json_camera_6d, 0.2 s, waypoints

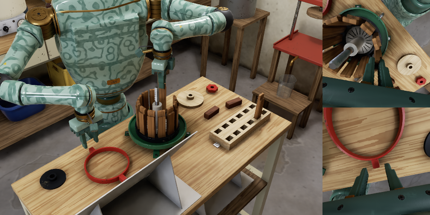R -262 127 1244, 1 79 61, -73 42 -54, 38. L 4 -90 1287, 0 79 61, 29 -59 76, 9. Base. Camera 921, -1 -79 -61
{"right": {"position": [-0.262, 0.127, 1.244], "rotation": [0.684, 0.443, -0.580, -0.730, 0.422, -0.538], "gripper": 0.038}, "left": {"position": [0.004, -0.090, 1.287], "rotation": [-0.958, -0.172, 0.230, 0.287, -0.586, 0.758], "gripper": 0.009}, "base": [0.000, 0.000, 0.000]}

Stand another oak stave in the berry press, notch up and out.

{"right": {"position": [-0.262, 0.127, 1.244], "rotation": [0.684, 0.443, -0.580, -0.730, 0.422, -0.538], "gripper": 0.038}, "left": {"position": [0.004, -0.078, 1.297], "rotation": [-0.958, -0.172, 0.231, 0.288, -0.585, 0.758], "gripper": 0.000}, "base": [0.000, 0.000, 0.000]}
